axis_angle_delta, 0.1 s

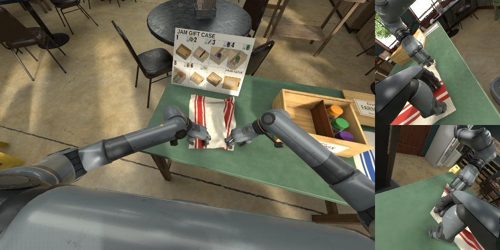R 440 -178 16, 0 0 -100, -16 99 0, 36, tips 17 20 124, 26 72 124, 6 73 124, -13 40 67. L 426 2 17, 1 0 -100, -15 99 0, 36, tips 17 -20 124, 26 -73 124, 6 -73 124, -13 -40 66. Base. Head 8 58. Camera 116 10 667, 53 7 -85, 14 -99 0

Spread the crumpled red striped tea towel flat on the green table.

right position: 0.1 -0.1 -0.5; rotation: -0.99 0.12 0.01 0.4; gripper: 3.6; thumb: 0.0 0.0 0.0; index: 0.0 0.1 0.0; middle: 0.0 0.0 0.1; ring: 0.0 0.0 0.0
left position: 0.0 0.1 -0.5; rotation: 0.72 0.70 0.00 0.4; thumb: 0.0 0.0 0.0; index: 0.0 -0.1 0.0; middle: 0.0 -0.1 0.0; ring: 0.0 0.0 0.0
head: -0.1 0.0
